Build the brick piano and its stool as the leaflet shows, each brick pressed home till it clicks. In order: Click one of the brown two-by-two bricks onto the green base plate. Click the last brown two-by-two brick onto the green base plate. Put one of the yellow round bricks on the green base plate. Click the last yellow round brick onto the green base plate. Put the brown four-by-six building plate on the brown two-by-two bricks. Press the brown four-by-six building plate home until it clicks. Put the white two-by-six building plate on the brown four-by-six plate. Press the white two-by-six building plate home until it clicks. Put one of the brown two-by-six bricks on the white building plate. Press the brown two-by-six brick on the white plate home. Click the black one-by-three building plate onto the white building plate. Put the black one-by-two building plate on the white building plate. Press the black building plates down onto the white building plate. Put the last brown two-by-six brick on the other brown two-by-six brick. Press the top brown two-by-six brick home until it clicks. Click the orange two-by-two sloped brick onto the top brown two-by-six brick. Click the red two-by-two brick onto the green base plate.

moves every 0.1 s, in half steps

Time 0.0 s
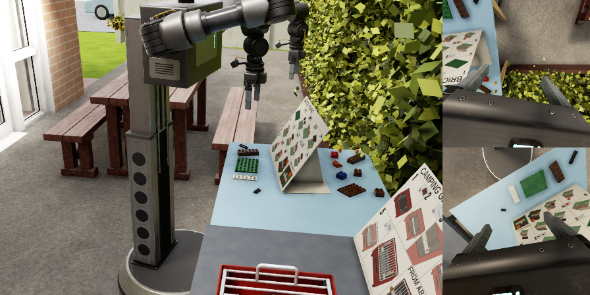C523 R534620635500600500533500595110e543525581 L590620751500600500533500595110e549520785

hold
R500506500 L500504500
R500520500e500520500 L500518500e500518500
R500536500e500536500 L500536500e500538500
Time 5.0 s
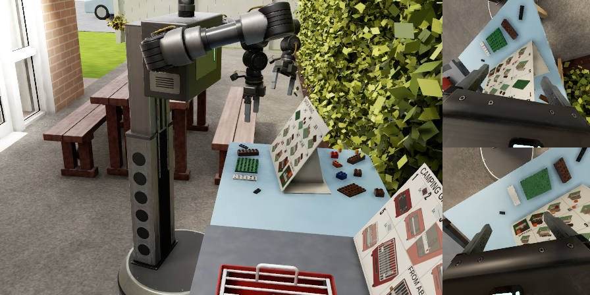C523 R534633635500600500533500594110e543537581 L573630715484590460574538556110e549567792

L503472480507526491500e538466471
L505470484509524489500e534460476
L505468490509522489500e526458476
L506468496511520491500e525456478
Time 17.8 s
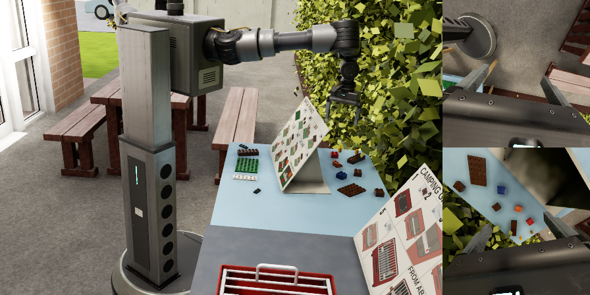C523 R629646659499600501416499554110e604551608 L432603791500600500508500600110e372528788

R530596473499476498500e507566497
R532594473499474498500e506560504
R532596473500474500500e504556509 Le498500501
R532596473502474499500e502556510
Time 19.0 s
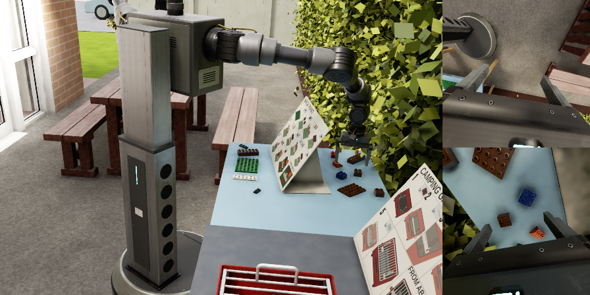C523 R641685647500600500403500523110e606576615 L432603791500600500508500600110e372528788

hold
hold
hold
R502518510
R506534517500502500500
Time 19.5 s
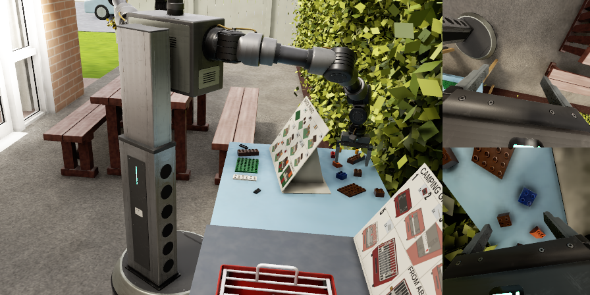C523 R641686648500600501403500523110e606577616 L432603791500600500508500600110e372528788

R504542518
R503538512500502500500
R502536504
R500530500
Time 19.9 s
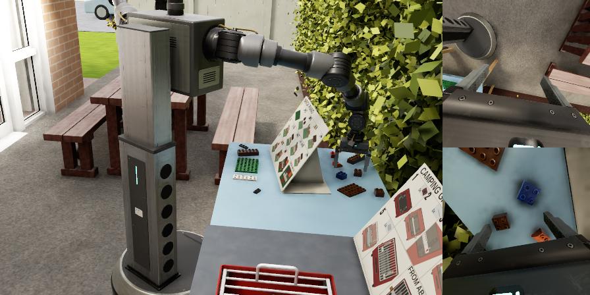C523 R642694650500600500403500524110e605583622 L432603791500600500508500600110e372528788

R499518498
R499508498
hold
hold
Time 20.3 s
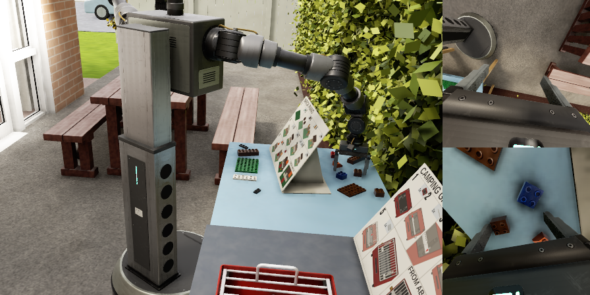C523 R642697650500600501403500524110e605585623 L432603791500600500508500600110e372528788

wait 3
R500498500500500500460
R500498500500500500460
R500500500500500500460
hold
hold
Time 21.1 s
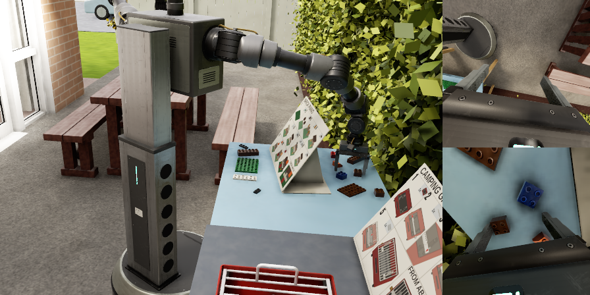C523 R642697650500600501403500524096e605584623 L432603791500600500508500600110e372528788

R500500500500500500460
R500500500500500500460
R500500500500500500460
R500500500500500500460
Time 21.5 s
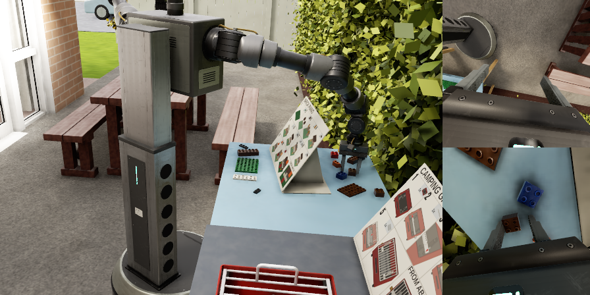C523 R642697650500600501403500524043e605585623 L432603791500600500508500600110e372528788

R500498500500500500460
R500498500500500500469
hold
hold
hold
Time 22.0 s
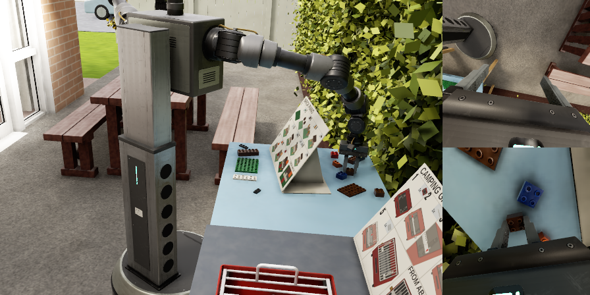C523 R642697650500600501403500524030e605584623 L432603791500600500508500600110e372528788

R498470501
R495438502
R485414507500496500500e506434464
R473408512500494500500e505438463
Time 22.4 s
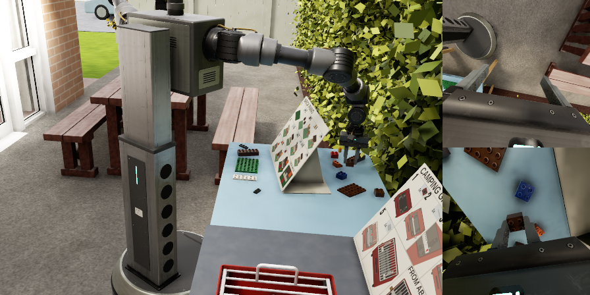C523 R640684651500600501403500522030e606577618 L432603791500600500508500600110e372528788

R464408518498492501500e500444465
R458408523498490501500e499450468
R456410524499488503500e497454473
R453410523499488503500e495456474
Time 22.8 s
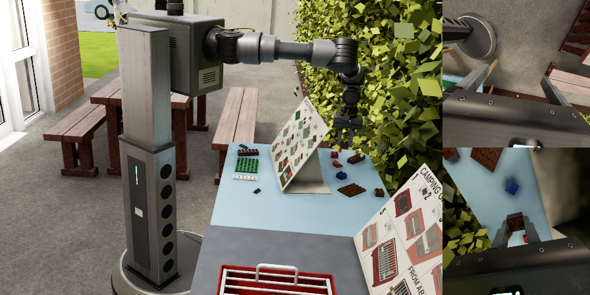C523 R632666655500600501401500515030e605567611 L432603791500600500508500600110e372528788

R453408523501488502500e494458481
R454410525500488500500
R452410526498488501500
R452412526498490501500
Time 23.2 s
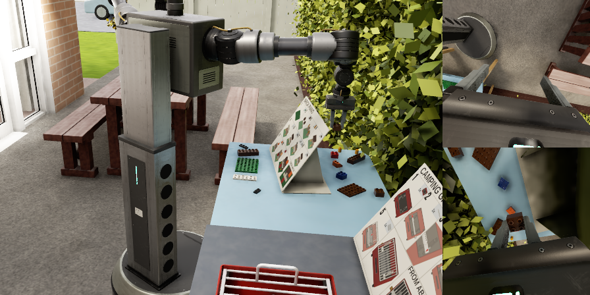C523 R623648660501600501400501507030e604559607 L432603791500600500508500600110e372528788

R452412526499492503500e496458502
R452414526499494503500e495446509
R458424523498494501500e494440511
R460434523e494448516
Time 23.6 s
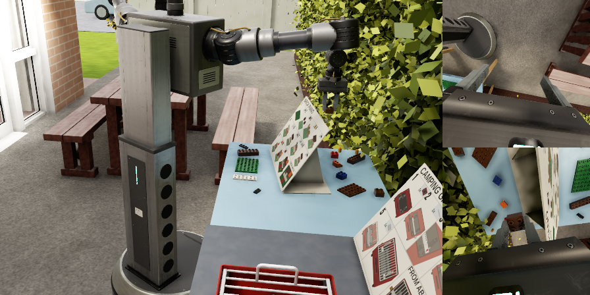C523 R614632665501600500400501503030e603549607 L432603791500600500508500600110e372528788

R452436524499496503500e496462515
R441438529499494503500
R433456530500498500500
R428480530500502500500
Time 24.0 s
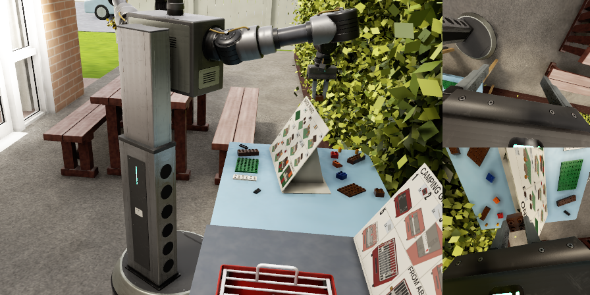C523 R602622670501600500400501501030e603542611 L432603791500600500508500600110e372528788

R435504525
R444520521501504502500
R441540520501506502500
R436558523
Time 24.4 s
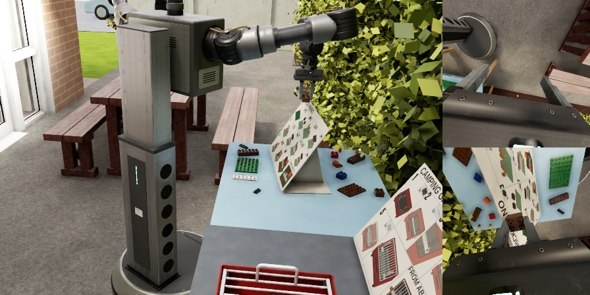C523 R590627675500600500400500505030e603542617 L432603791500600500508500600110e372528788

R432572524501498502500
R436578523501492502500e507526565
R447574519500490500500e507528560
R456568515500490500500
